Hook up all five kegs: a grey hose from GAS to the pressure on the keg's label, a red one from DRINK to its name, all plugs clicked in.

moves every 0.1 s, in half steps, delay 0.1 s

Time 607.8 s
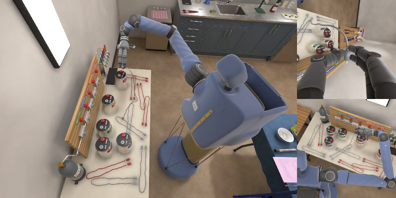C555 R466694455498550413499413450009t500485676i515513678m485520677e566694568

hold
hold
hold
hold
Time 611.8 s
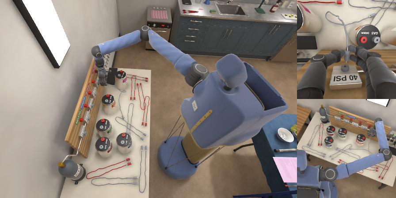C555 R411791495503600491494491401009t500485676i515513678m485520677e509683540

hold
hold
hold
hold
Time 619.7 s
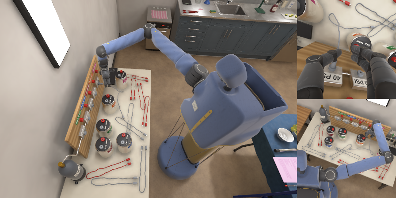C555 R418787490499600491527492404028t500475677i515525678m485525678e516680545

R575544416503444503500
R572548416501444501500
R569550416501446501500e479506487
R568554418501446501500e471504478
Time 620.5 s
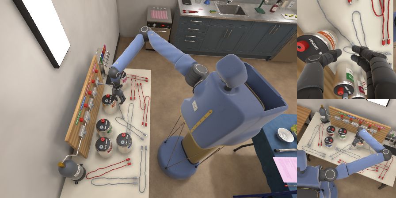C555 R447810456500600495589497455028t500475677i515525678m485525678e507684538

R531588437501446501500
R522588448501448501500e444530443
R518582458501452501500e453530451
R510570468501458501500e474548467
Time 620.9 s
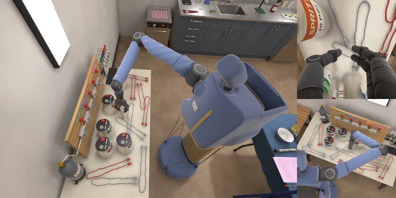C555 R454831440501600498600499499028t500475677i515525678m485525678e494689526

R506562477500462503500e482552476
R507552487500468503500e486536480
R503540492501476501500e488524484
R503520494501486501500
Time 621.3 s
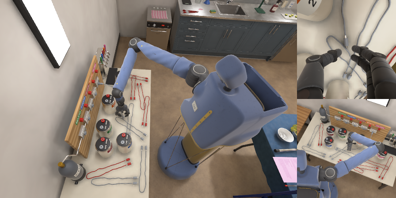C555 R456846436501600499596499528028t500475677i515525678m485525678e489698519

hold
hold
hold
hold
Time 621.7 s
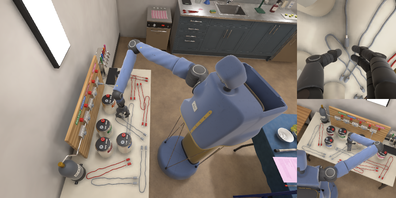C555 R456849435500600500594500534028t500475677i515525678m485525678e487699518

R499498499
hold
hold
hold
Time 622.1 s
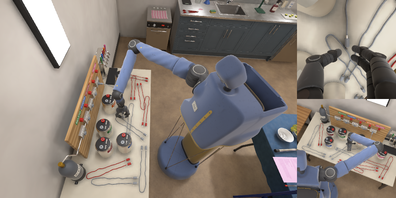C555 R456849435500600500594500534028t500475677i515525678m485525678e487699518

R496510513500496500500
R491524525500492500500
R490532532499490501500e515524516
R490530530499490501500e519532520
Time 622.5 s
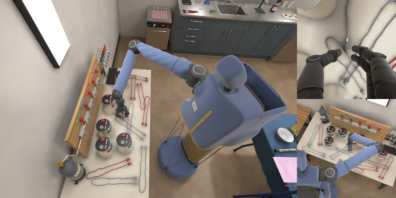C555 R454851438501600500593499536028t500475677i515525678m485525678e488701518

R494528520e513532510
R500526506
R503520497501498501500
R506518497
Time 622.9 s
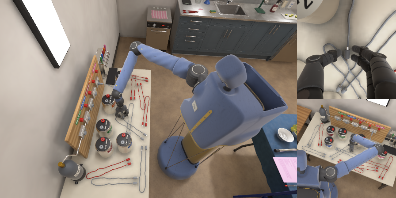C555 R452857442501600499591500540028t500475677i515525678m485525678e490706520

R501508499
hold
Rt500498501
hold
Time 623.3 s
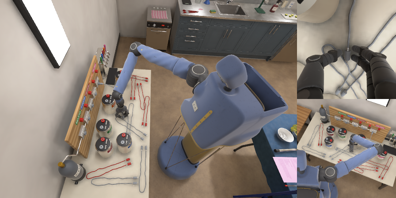C555 R452860442499600500591501541026t500476676i515525678m485525678e490707520

Rt500502501i500496500m500496500
R506502500t500503501i500495500m500495500
R506500500t500503501m500495500
R506502500t500499500i500495500m500495500
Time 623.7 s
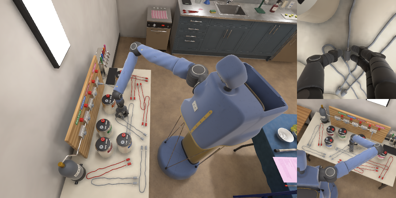C555 R452860442499600499591501541022t500477676i515522678m485522678e490707520

R506504500t500499500i500495500m500495500
Ri500495500m500495500
R506504500i500495500m500501500
Ri500495500m500501500
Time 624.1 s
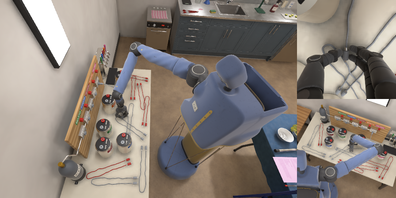C555 R452860442499600500591501541017t500477676i515516678m485517678e490707520

Ri500495500
Ri500495500
Ri500495500
R506502500i500495500
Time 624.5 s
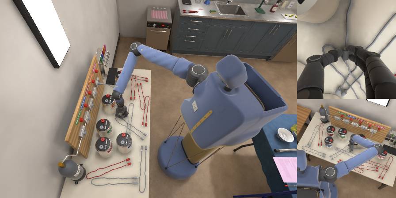C555 R452860442499600500591501541015t500477676i515511678m485518678e490707520

Ri500495500
R506500500i500494500
R506496500t500509497i500493496m500492497
R504486499t500519492i500486492m500485494
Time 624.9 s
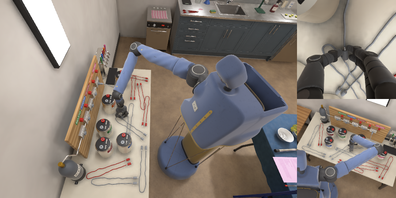C555 R452860442499600500591501541014t500476676i515506679m485518678e490707520

R501470499t500518493i500488493m500487495
R501450499t500509497i500494497m500494498
R504444499t500501501i500497500m500500501
R503462497t500502500i500496499m500500501
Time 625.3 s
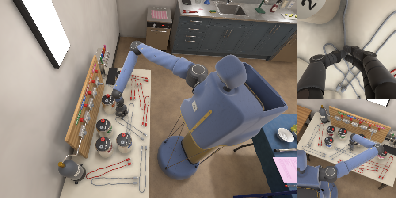C555 R453854442500600500591500541000t500489672i515500675m485505673e491704522

R501484499t500497504i500507503m500503504
hold
Rt500499503i500506502m500500503
Rt500503501
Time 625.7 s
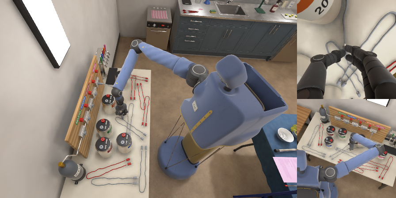C555 R453850442500600500591500541000t500487675i515502677m485508677e492703523

Rt500505500m500498500
Rt500505500
Rt500507497i500494498m500494497
Rt500515492i500487494m500487494
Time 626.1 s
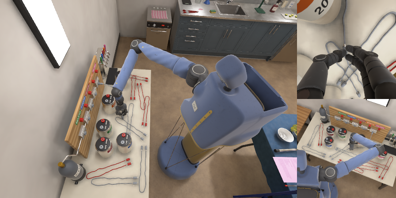C555 R453850442500600500591500541000t500490677i515506678m485507678e492703523

Rt500519489i500484492m500483492
R501494499t500516491i500487493m500487494
R501490499t500504496i500499497m500499497
R501488499t500488501i500515501m500515501
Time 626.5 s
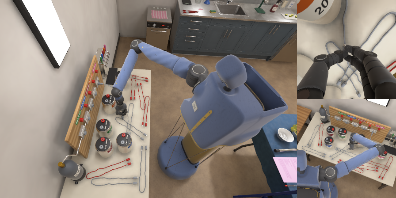C555 R453850442500600500591500541000t500494674i515503676m485503676e492702523

Rt500481502i500521502m500521502
Rt500482503i500519503m500519503
hold
Ri500504500m500504500
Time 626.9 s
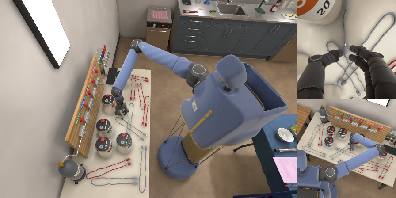C555 R453849442500600500591500541021t500477676i515521678m485521678e492702523

Rt500499500i500501500m500501500
hold
hold
R499524496500490500500
R496548493500480500500
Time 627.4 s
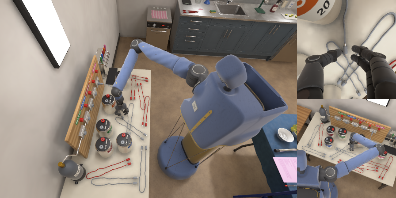C555 R452849442500600500591500542028t500474676i515524678m485524678e492702523

R496548493500484500500
R499532496
R503522497
R503516500500500503500
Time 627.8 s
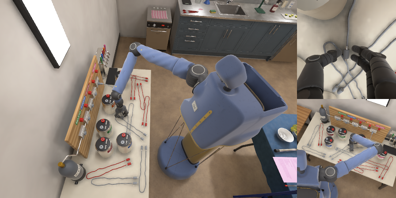C555 R452859441501600500587499550028t500474676i515524678m485524678e489707519

R503508500
Rt500499501
hold
Rt500499502
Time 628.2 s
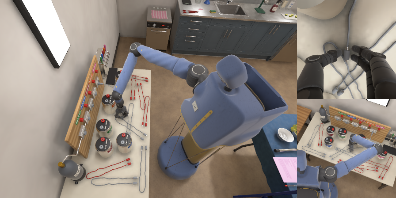C555 R451860440499600500586501550026t500476675i515524678m485524678e490708519

Rt500501502i500495500m500495500
R504502501t500503501
Rt500504501i500495500m500495500
Rt500505500i500494500m500494500
R506506503t500499500i500495500
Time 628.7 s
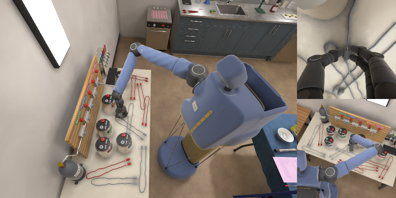C555 R451860440499600500586501550019t500478677i515519678m485520678e490708519

Rt500499500i500494500m500500499
Ri500494500m500502500
Ri500494500m500502500
Rt500501500i500499500m500499500
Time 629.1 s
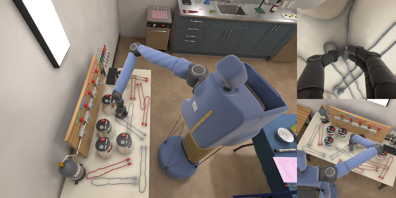C555 R451860440499600499586501550016t500477677i515513679m485518678e490708520

Rt500507498i500495498m500494498
Rt500516494i500489494m500487495
R506504503t500524490i500483492m500482493
R507502502t500525489i500485492m500483493
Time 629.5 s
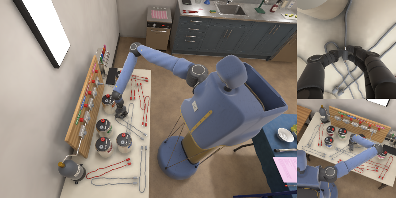C555 R451860440499600499586501550008t500480675i515506676m485514677e490708519

R507500502t500520492i500490496m500486495
R506496500t500516494i500492497m500488496
R506484500t500512496i500495498m500491497
R504472499t500507498i500496499m500493498e500484503
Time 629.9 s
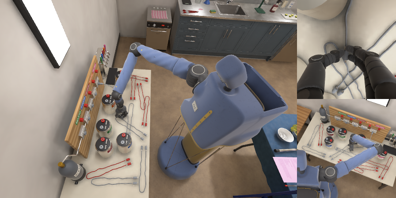C555 R451859441499600500586501550005t500483675i515506676m485515677e490708519

R501454499t500503499i500499499m500496498
R501442499t500500501i500500501m500498499
R504460499t500499501i500501501m500500501
R501484499t500498502i500502502m500502502
